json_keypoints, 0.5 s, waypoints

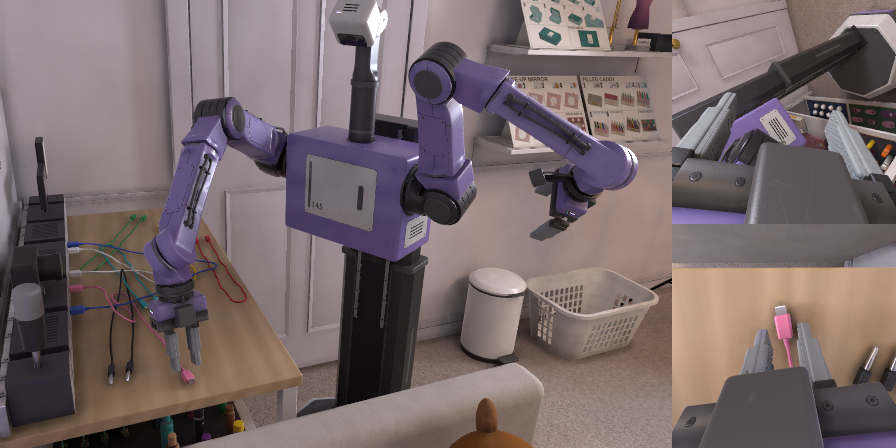R 586 -13 37, 8 23 -97, 94 -33 0, 29. L 35 438 304, -48 -57 -67, 69 24 -69, 94. Base. Camera 1177 722 675, -77 -53 -36, -59 81 5
{"right": {"points": [576.4, -40.8, 153.3, 563.4, -5.1, 37.0, 609.2, -21.1, 37.0]}, "left": {"points": [91.6, 505.7, 384.9, 73.7, 451.6, 264.9, -4.6, 424.1, 343.1]}, "base": [0.0, 0.0, 0.000]}

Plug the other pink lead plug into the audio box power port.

{"right": {"points": [577.3, -36.7, 135.1, 564.7, -0.7, 18.7, 610.6, -16.7, 19.0]}, "left": {"points": [92.0, 505.0, 384.9, 73.9, 450.4, 265.1, -5.0, 424.3, 343.1]}}
